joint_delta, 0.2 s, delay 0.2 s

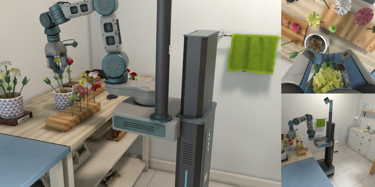R joints -7 -13 0 112 29 67 -80, 536 45 1031, 5 -19 -98, 28 94 -17, 0, tips 0 -9 155, 9 0 155, 0 7 155, -7 0 154. Torso joints 584. Base. Camera -454 1178 1385, 41 -86 -31, -90 -43 1

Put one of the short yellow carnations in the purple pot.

R514483571451567456379500t500520488i471499479m501472479r526499481 B500500500
